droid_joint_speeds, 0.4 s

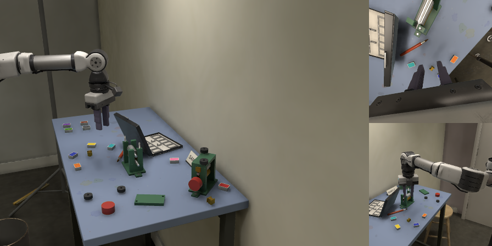R joints -70 103 87 98 77 91 27, 724 179 139, 0 0 -100, -82 -57 0, 32. Torso joints 604. Base. Camera 304 -1002 603, 51 79 -35, 84 -54 0

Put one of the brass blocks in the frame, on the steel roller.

[-0.24, -0.04, 0.09, 0.07, 0.05, -0.10, -0.51, 0.71, 0.000, 0.000, 0.000, 0.000]
